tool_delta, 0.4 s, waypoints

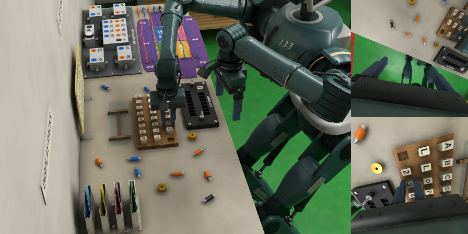R -42 1049 1287, 0 100 1, -99 0 -14, 20. L 131 844 1117, 0 100 0, -31 0 95, 110. Base. Camera 1083, -1 62 78, 100 2 0

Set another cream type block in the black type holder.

R500500491500500500480 B500500500
